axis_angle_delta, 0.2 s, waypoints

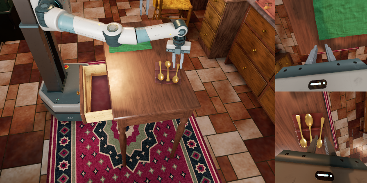R 829 -419 214, 11 -2 -99, 95 -28 11, 30. L 648 111 248, 0 0 -100, -99 -15 0, 33. Base. Camera 547 -1385 1122, 3 64 -76, 100 -2 2

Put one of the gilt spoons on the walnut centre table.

right position: 0.5 -0.2 0.0; rotation: -0.73 -0.50 0.47 1.5
left position: 0.0 0.0 0.0
base: 0.0 0.0 0.0
